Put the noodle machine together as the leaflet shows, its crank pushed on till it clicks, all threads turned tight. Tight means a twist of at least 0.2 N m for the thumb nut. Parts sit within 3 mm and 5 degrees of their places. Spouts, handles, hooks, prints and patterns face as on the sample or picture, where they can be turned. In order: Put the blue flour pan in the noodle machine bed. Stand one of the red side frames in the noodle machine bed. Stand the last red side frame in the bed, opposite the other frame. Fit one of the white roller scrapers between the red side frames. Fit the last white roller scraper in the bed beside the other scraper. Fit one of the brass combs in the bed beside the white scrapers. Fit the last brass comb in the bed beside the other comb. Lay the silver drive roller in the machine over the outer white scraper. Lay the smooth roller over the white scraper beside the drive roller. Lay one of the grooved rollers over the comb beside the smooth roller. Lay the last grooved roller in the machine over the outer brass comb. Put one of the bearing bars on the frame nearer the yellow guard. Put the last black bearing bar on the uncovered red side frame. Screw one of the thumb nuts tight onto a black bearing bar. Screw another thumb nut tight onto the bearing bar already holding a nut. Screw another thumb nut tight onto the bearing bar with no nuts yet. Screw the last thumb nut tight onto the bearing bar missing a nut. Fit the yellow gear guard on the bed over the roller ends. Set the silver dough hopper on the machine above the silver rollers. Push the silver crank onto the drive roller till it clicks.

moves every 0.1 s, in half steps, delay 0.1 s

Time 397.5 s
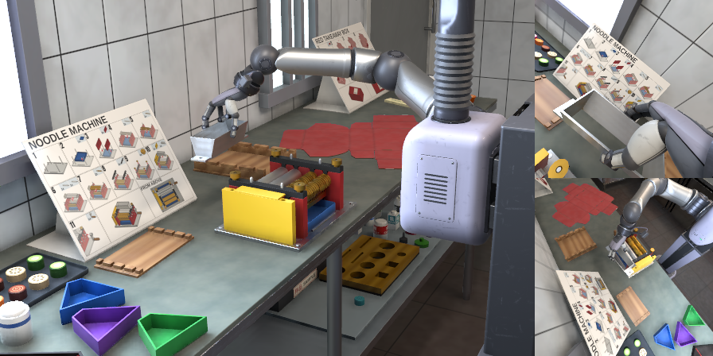C520 R470622666489597476411501545055t513507604i520574605m506573605r492536548e571588663

B468446500
B471450500
B475456499
B479465499
B485475500
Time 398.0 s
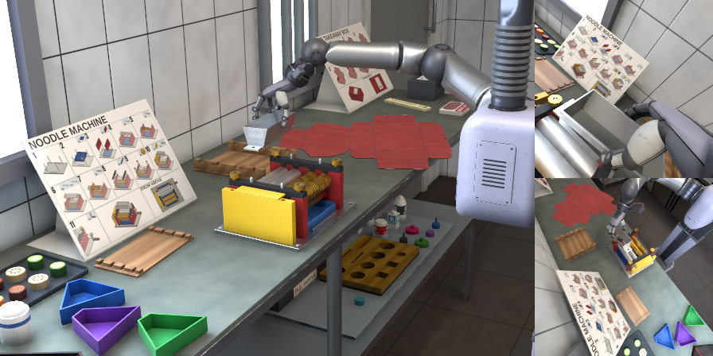C520 R501622683489596476411501545055t513507604i520574605m506573605r492536548e603588680

B491485500
hold
hold
hold
hold
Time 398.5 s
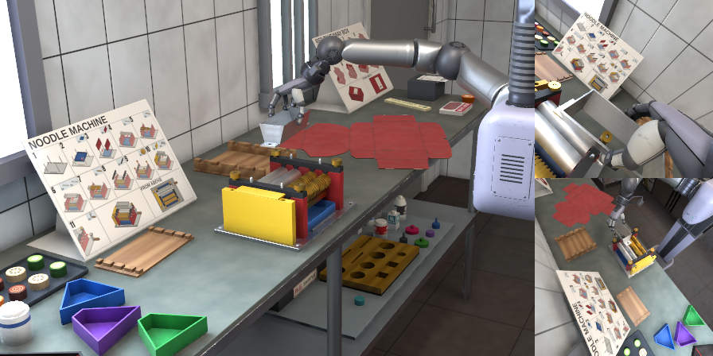C520 R506622685489597476411501545055t513507604i520574605m506573605r492536548e607588682

hold
hold
Ri500488500m499489498r500501499
hold
hold
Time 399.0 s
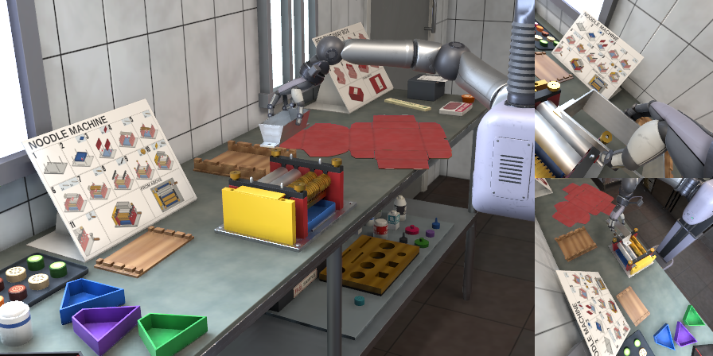C520 R506622686489596476411501545055t513507604i520574605m505573605r492536547e607588682

hold
R496496480500502500500
R488496461500504500500
R474498430500506500500
R466502409500508502500
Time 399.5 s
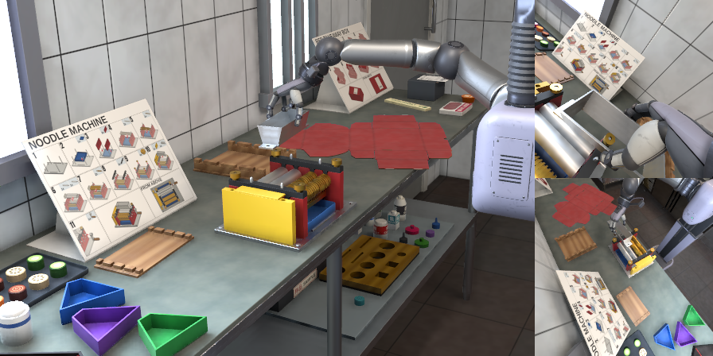C520 R505622683489596476411501546055t513507604i520574605m505573605r492537547e606587681

R463512397500510502500e463486478
R463522401500510502500
R472530425500508502500
R483532450500506500500
R493524473
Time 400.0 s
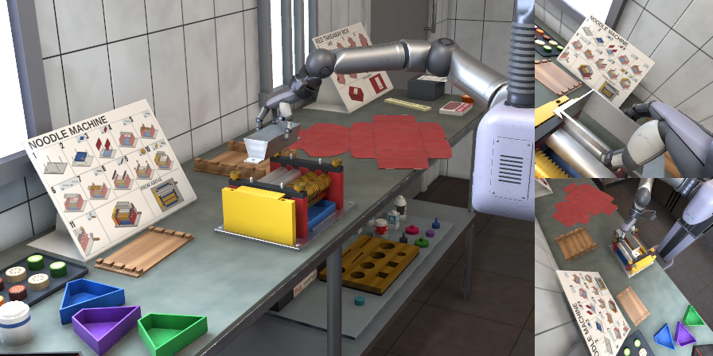C520 R498626665486596477414500551055t513507604i520574605m505573605r492537547e600585677

R499512486500502500500
hold
hold
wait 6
R500506496
R500514496
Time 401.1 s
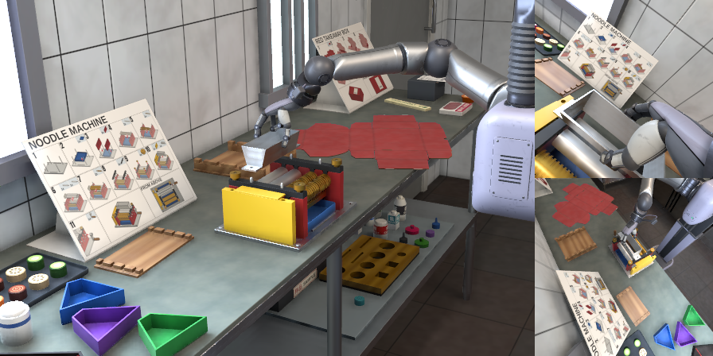C520 R497629663486596477415500552055t513507604i520574605m505573605r492537547e598585676

R500522496
R502524498498500500500
R502522498
R502520498
R502520498
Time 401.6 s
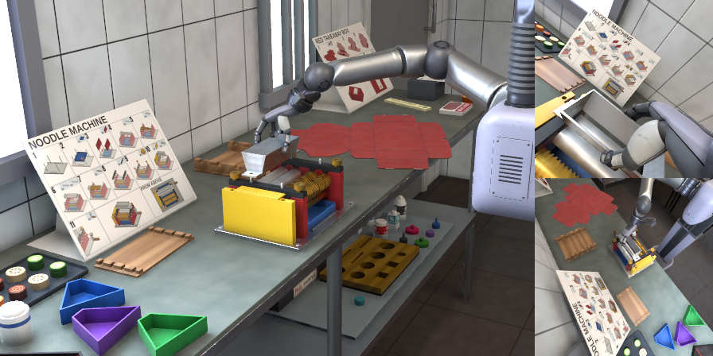C520 R497633663486596476415501552055t513507604i520574605m505573605r492537547e598587677

R502520496
hold
R500506496
hold
hold
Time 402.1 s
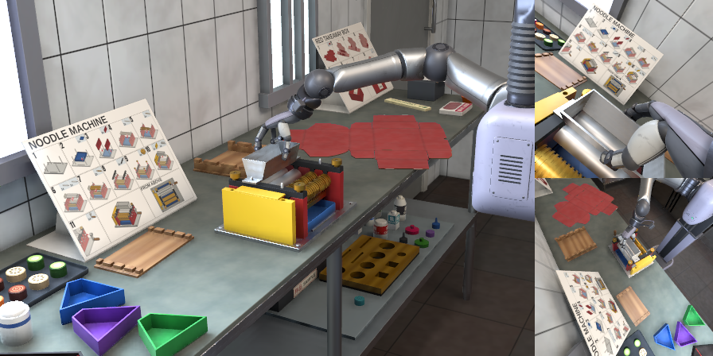C520 R497637663486596476415501553055t513507604i520574605m505573605r492537547e597587677

R502498498
hold
Rt501511499i500494500m500495499
Rt499500500i500499500m500499500
Rt500498500i500502500m500501500
Rt500498500i500503500m500503500
Rt500497500i500504500m500504500
Rt500492500i500507500m500508500r500499502
Rt500490500i500507500m500508500r500499504
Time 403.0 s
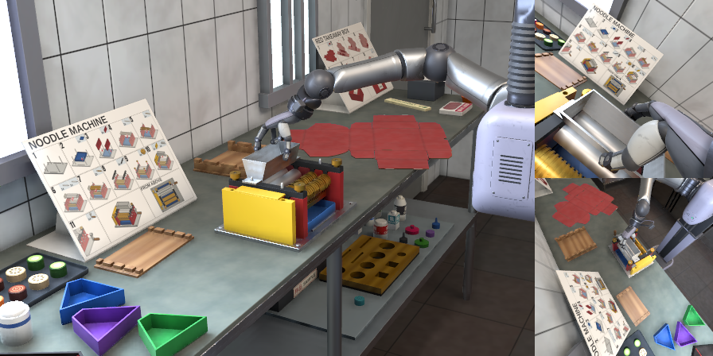C520 R497637663486596476415500553063t513503604i521578605m505577605r492537547e598587677

Rr500499504
Rt500497500i499501500r500499505
Rr500499504
R500488496r500499504
R500470496e502496500
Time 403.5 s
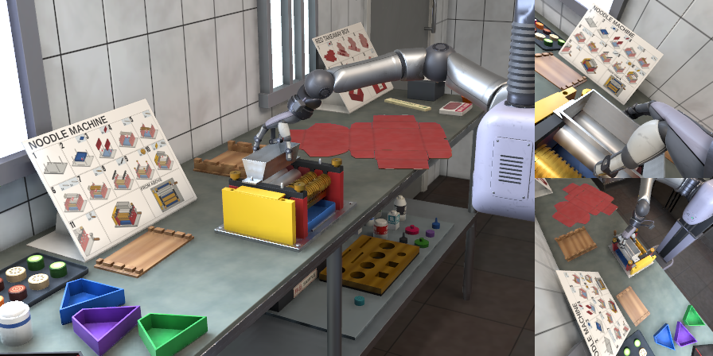C520 R497637663486596476415501553078t513494604i520584605m505584605r492535553e598587677

R504446498504496500500e504486498
R510428501508488497500e508478497
R512430503510484495500e508478497
R510452501
R504476500
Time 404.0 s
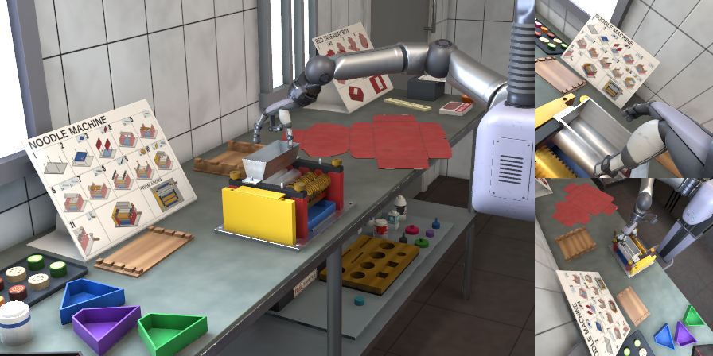C520 R499626664489597479412500548078t513494604i520584605m505584605r492534555e599584677

R500490500502498500500
R500496498
hold
R506498497502498500500t500505500i500495500m500495500
R525494509510488497500t500513500i500487500m500488500
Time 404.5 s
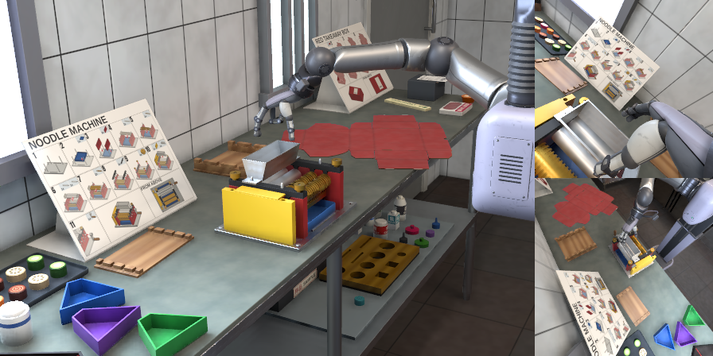C520 R499624664490597480411500546077t513494604i520584605m505584605r492534555e599584677

R547490523517476492500t500512500i500488500m500488500
R568488535523466489500t500512500i500488500m500488500
R579490540525460489500t500512500i500488500m500488500
R583492541527458491500t500513500i500488500m500488500
R585496541527458493500t500503500i500499500m500499500e576514530
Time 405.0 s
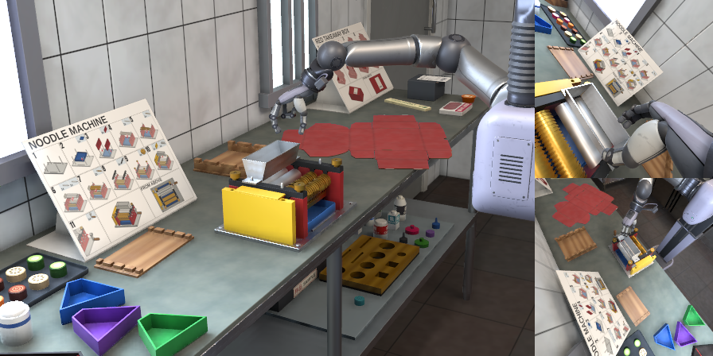C520 R510623670497600491404500529040t513513605i520565605m505565605r492534555e606583680

R587498541530458495500t501515497i500493499m500493498r500500499
R585500541530458497500t500503500i500497500m500496500r500499500
R583506541530460497500t500502500
R578514538528460499500t500507498i500496499m500497499
R572526535528460501500t502522493i499488497m500490497r500500498
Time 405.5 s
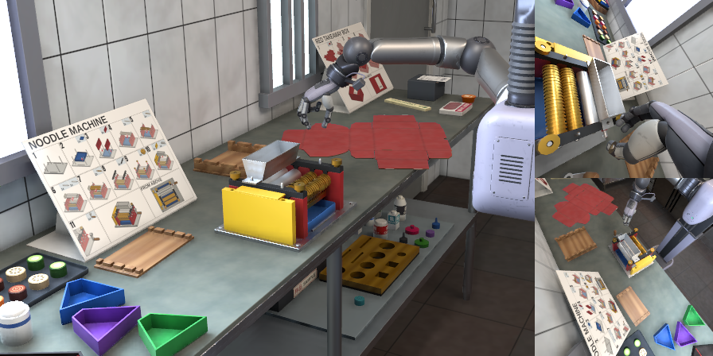C520 R528624681499599513400499498023t513522604i520558605m505558605r492533555e625587686

R565538529528458503500t500498501i500501501m500500501r500501500
R557554524528458503500i500504501
R546570519529458505500
R534590512529458507500r500500501
R523608506527460509500m500501500
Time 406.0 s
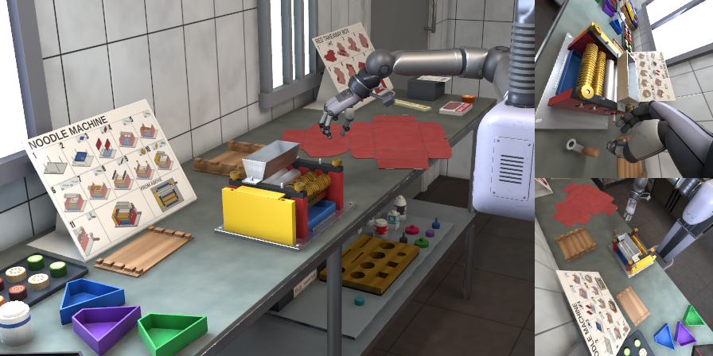C520 R538633686491595529404499472023t513522605i519557605m505557606r492534555e636592688

R514624500525460511500e526550503
R510628497523462512500e516546502
R506610495521468510500e512540503
R504584498517476508500
R502550496511484505500
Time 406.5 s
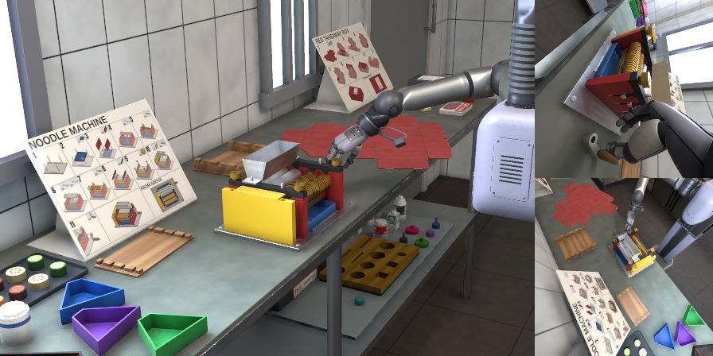C520 R540656687475588540414500449025t513521605i520558605m505558606r492534556e642601688

R502526498
hold
hold
hold
hold
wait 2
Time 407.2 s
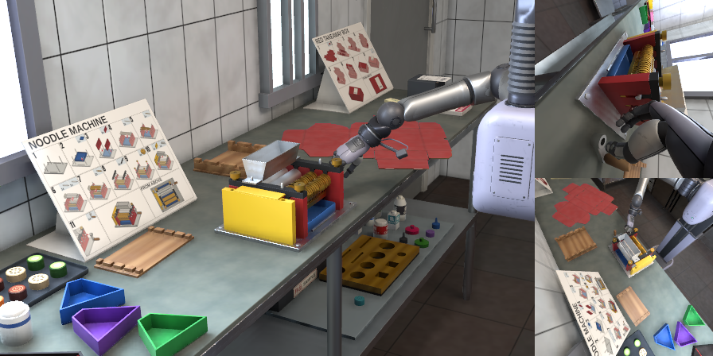C520 R540661687472586542417500444025t513521605i520558605m505558606r492534556e642603689

R498498498
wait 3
R493518507500502500500
R488536515
R482550522
R480552524500502500500
R484548522
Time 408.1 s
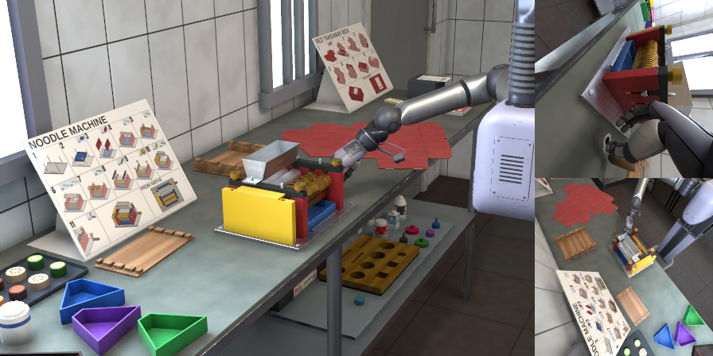C520 R538666690472587542417500445025t513521605i520558605m505558606r492534556e638604689

R488540517
R491526511
hold
R498504500
hold
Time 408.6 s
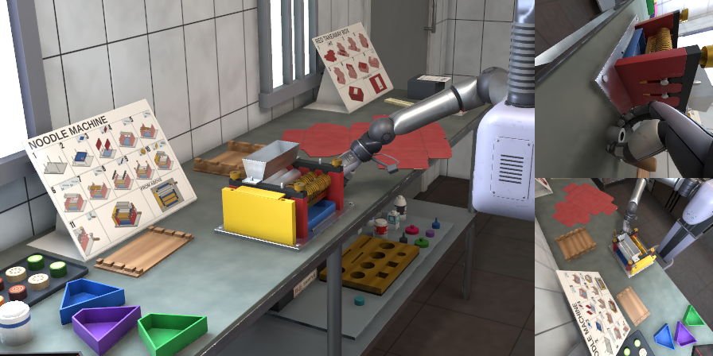C520 R536673693473587542416500445025t513521605i520558605m505558606r492534556e635605689

hold
hold
Rt500506500i500496500m500494500
hold
Rt500506500i500496501m500494500
Rt500502499i501500500m500499499
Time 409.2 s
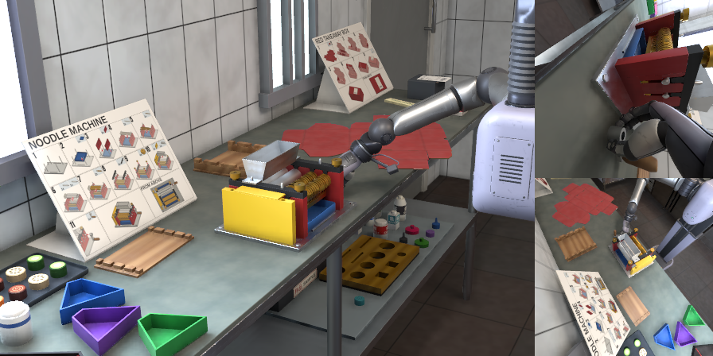C520 R536673693473587542416500445019t513524605i520555605m505554606r492534556e635605689

Rt500508498i500498499m500496498r500500499
Rt501514496i499495498m500494497r500500497
Rt501517495i499493498m500492497
hold
Ri499492498m500491497r500500498
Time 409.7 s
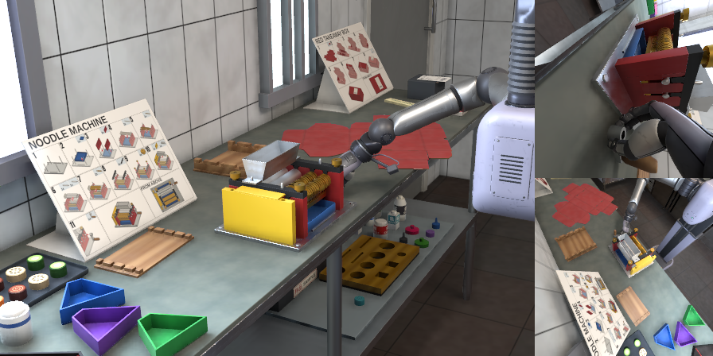C520 R536673693473587542416500445016t513526605i520555605m505554605r492534553e635605689

Rr500500498
Rr500500498
hold
Rt501516495r500500498
hold
R500496498
R500480498r500501498
R500460498498500500500
R500436498491506495500
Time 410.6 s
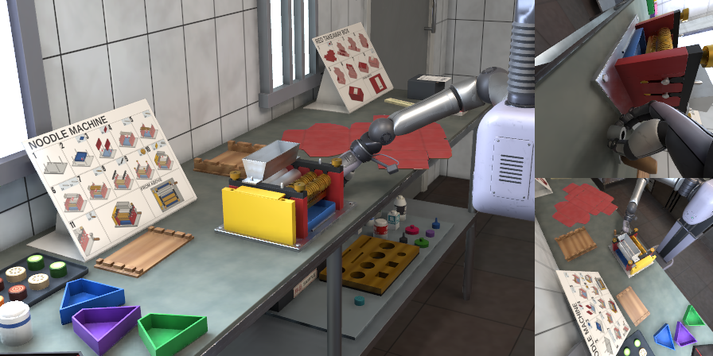C520 R536672693473587542416500445016t513526605i520555605m506553606r492534549e635605689

R498422500485512492500
R496418500476520486500r500501499
R496420502470526483500
R496422500466528482500
R496422500464528484500
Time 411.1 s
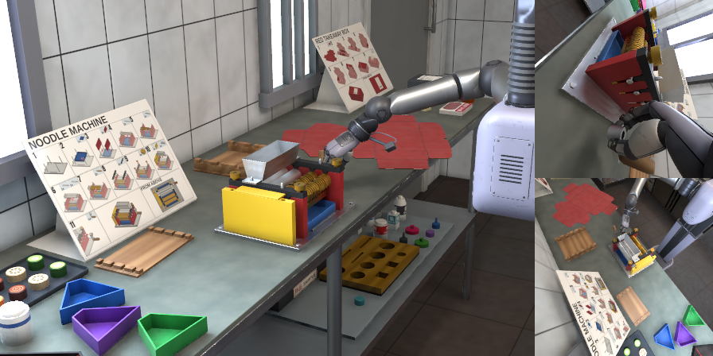C520 R536659693482592534412500453016t513526605i520555605m506554606r492536547e636601689

R494426503462528486500e484482498
R492430505462528486500e480486498
R488436505462528488500
R485442506463530490500
R481450508461530492500
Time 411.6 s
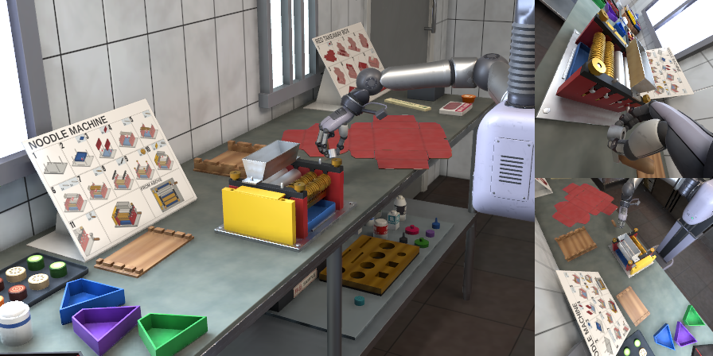C520 R535645694496599511404500471016t513526605i520555605m506554606r492536547e632597689

R477458511461530492500
R473466513461528494500
R469474513461528496500
R463480514462528498500
R460488516460528500500
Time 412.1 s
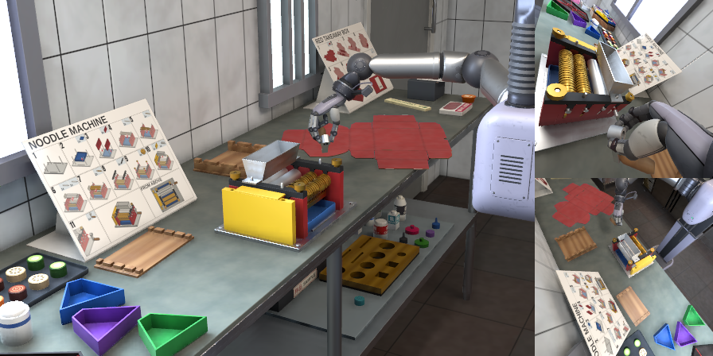C520 R531637695501599484400500491016t513526605i520555605m506554606r492536547e625595688

R460494516460530500500
R460500518460530502500
R462508516460530504500
R463516516462528506500
R469522513463528508500
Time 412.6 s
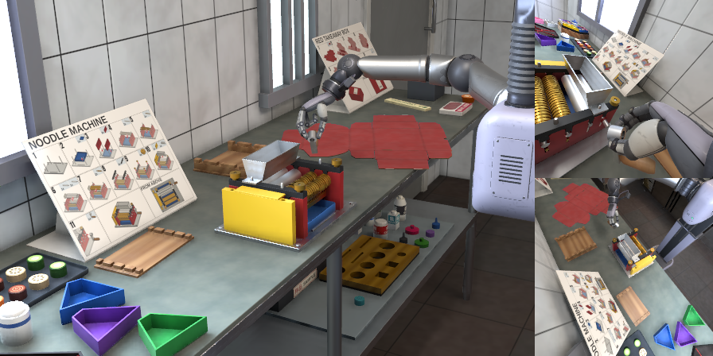C520 R523636698495590457401500511016t513526605i520555605m506554606r492536547e616597687

R473528513463528508500
R479536510461530510500
R483542508461530512500
R487550505463530514500
R490554505463528514500
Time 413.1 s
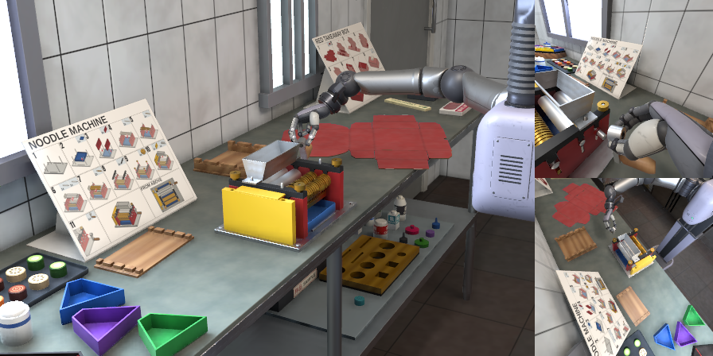C520 R516642700480575437405500531016t513526605i520555605m506554606r492536547e613604687

R494558503465528516500t502515495m499491496
R498558502465528516500
R502552500473524515500
R502540500479518512500
R502526498
